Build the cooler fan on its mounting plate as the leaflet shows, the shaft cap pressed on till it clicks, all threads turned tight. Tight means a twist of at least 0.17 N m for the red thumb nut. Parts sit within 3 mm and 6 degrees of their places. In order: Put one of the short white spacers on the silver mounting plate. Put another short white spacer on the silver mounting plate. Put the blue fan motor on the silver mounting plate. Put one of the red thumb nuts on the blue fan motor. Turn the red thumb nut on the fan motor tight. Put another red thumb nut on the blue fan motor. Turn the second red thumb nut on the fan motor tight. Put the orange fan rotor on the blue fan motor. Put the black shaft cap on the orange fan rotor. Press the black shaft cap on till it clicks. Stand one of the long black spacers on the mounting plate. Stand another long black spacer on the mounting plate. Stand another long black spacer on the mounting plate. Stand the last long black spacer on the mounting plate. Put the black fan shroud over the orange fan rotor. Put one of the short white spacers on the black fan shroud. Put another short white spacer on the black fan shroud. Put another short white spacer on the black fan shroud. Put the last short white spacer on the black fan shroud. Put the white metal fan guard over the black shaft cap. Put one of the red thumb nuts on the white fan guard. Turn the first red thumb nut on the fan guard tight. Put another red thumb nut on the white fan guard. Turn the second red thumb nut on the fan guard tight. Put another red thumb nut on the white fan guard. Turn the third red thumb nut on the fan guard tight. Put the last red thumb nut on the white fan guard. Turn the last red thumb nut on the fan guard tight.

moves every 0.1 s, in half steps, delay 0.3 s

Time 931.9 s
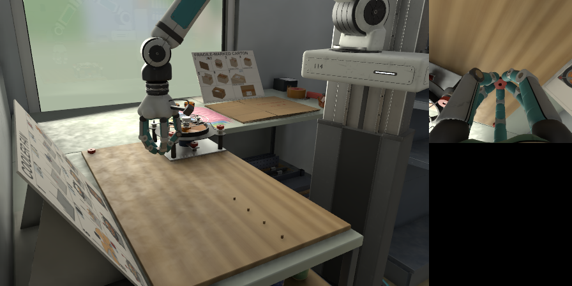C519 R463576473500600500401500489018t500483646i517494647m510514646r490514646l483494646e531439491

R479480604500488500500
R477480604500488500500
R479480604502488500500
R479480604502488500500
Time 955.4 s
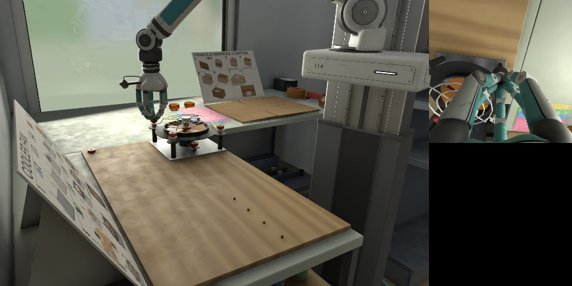C519 R448573540500600500539500592012t500486646i518498649m507510646r491512647l486496646e526447525

R504510499500608500500
R502510498500576500500m506508505r500497499
R502510498500534500500
hold
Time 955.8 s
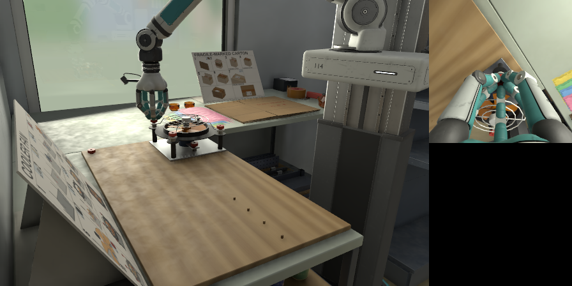C519 R448573540500600500596500528012t500486646i514495647m508510646r492512647l486496646e526447525

Rm506508505r501497499
hold
R504502499
R504494499498498500500m506509505
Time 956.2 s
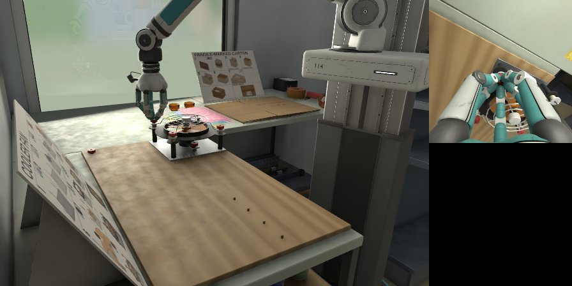C519 R448573540500600501600500504012t500486646i514495647m509511646r491512647l487496646e526447525

R504492499498466500500m505509505
R502492500500424502500m498498498r501499499
R502494500500400502500m495494496r500501500
R502496500500394500500m495494496
R502498500500392500500m497496498
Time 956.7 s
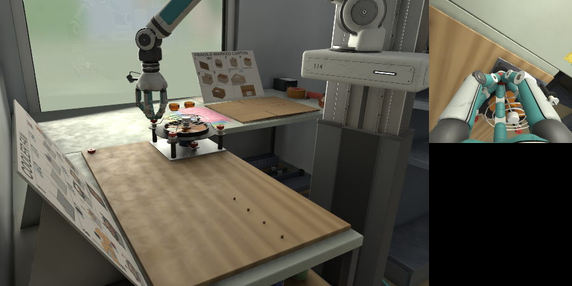C519 R448572540501600500598499522017t500486646i514495647m514519651r492510646l487496646e527446525

R504498499500392500500
R504498499500392500500
R502498500500392500500
R502498500498392500500
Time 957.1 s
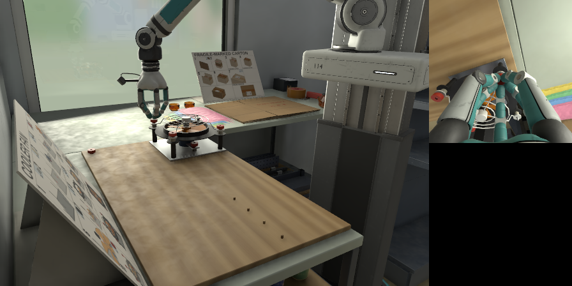C519 R448572540500600500554500584012t500486646i514495647m509512647r492511646l487496646e527446525

R502498500498394500500
R504498501500394500500
R504498501500392502500
R502498500500392502500
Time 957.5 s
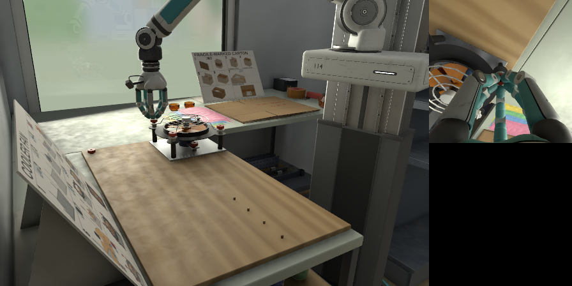C519 R448572540500600500478500597012t500486646i514495647m508511647r492511646l487496646e527446525

R502498500500392500500
R502498498500392500500
R502498498500392500500
R504498501500394500500
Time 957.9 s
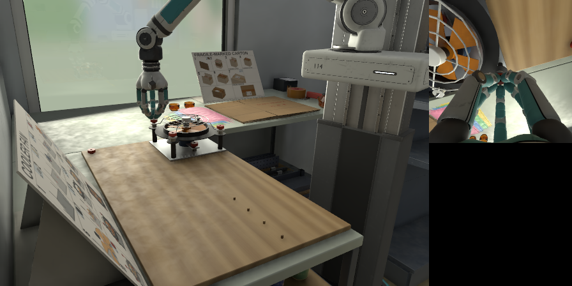C519 R448572540500600500415500553012t500486646i514495647m508511647r492511646l487496646e527446525

R504498501500394500500
R502498500500392500500
R502498500500392500500
R502498500500392500500
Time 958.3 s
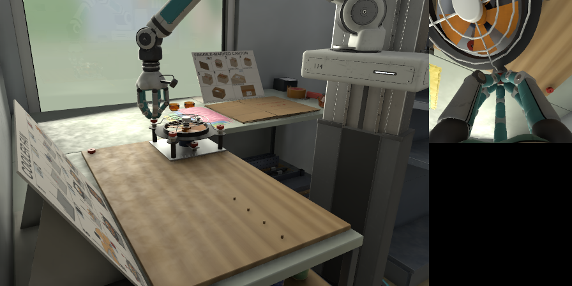C519 R448572540500600500403500477012t500486646i514495647m508511647r492511646l487496646e527446525

R504496501500392500500
R504496499500392500500
R502498498500394502500
R502498500500394502500
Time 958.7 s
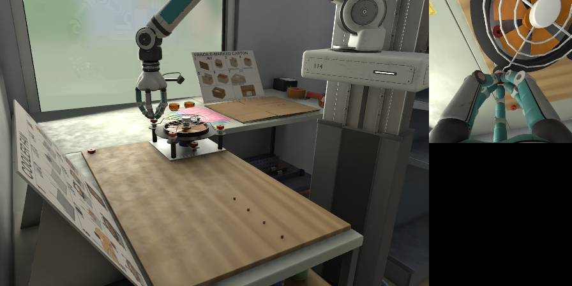C519 R448572540500600500449500414012t500486646i514495647m508511647r492511646l487496646e527446525

R502498500500392500500
R502498500500392500500
R504498499500392500500
R504496501500392500500
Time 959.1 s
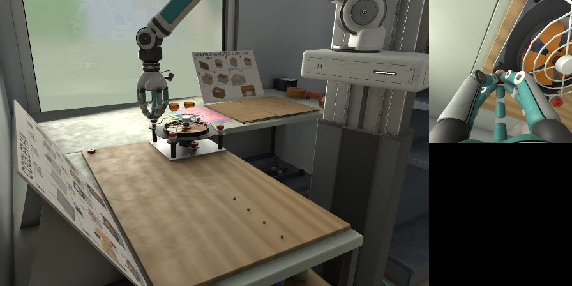C519 R448572540500600500525500403012t500486646i514495647m508511647r492511646l487496646e527446525

R502502500500412500500
R502512500500454502500
R502516500500508502500
R502512500500560500500
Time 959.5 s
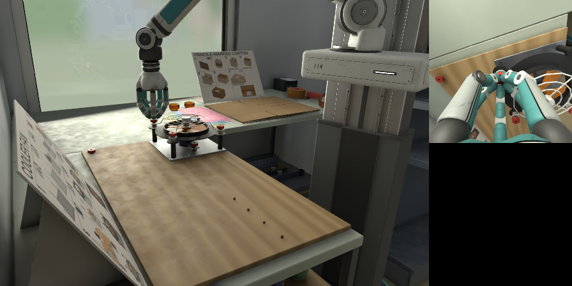C519 R448572540500600500586500449012t500486646i514495647m508511647r492511646l487496646e526446525

R500510498500594500500
R500510498500608500500m501502502
R500510498500612500500m501503502r499500500
R502510500500612500500m501503503
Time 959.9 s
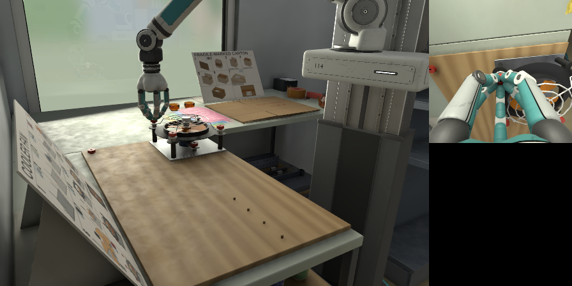C519 R448573540500600500577500436011t500486646i514495647m508510645r492511646l487496646e526447525

R502510500500610502500t500499501i499501500m501504503
R502510500502610500500
R502510500502610500500m501505503
R502510500500610500500
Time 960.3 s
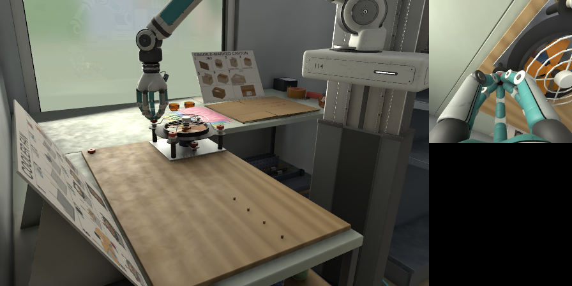C519 R448573540500600500508500400011t500486646i514495647m508509645r492511646l487496646e526447525

R502510500500610500500m502506504
R502510500500610500500i500502499
R502510500500610500500m502507504
R502510500500610500500
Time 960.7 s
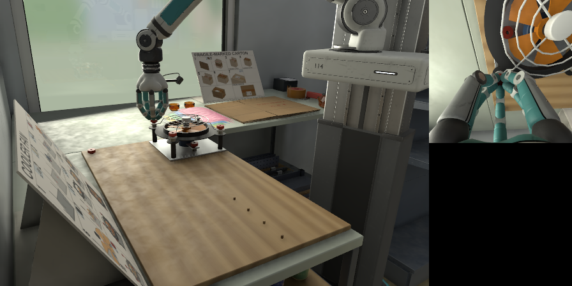C519 R448573540500600500442500418011t500486647i513495647m507509645r491511646l487496646e526447525

R502510498500610500500i499500500m503508505
R502510498500610498500i500499500m503509505
R504510499500610498500t500499500
R504510501500612500500m504510505
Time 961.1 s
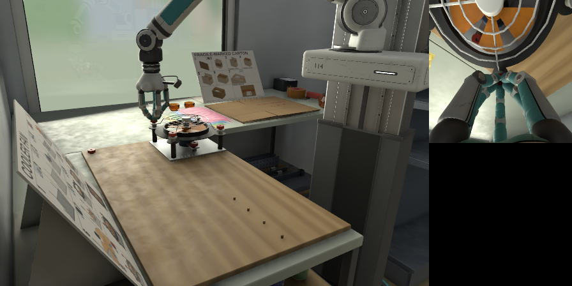C519 R448573540500600500401500483011t500486647i514496646m507509645r491511646l487496646e526447525

R504510499500612500500m505511505
R504510499500610498500t500501500l501499500
R504510499500610498500t500501500m506511506
R504510499500610500500m506511506r501500500
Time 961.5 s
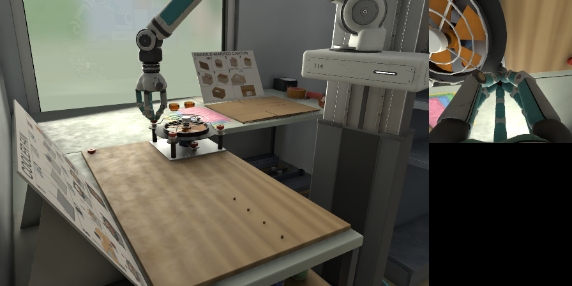C519 R448573540499600500426499567011t500485647i514495646m506509645r491511646l486496647e526447525

R504510499500610500500m507511506
R504510499498610500500m507512506
R504510499498610500500m508512506
R504510501498610500500r501498499
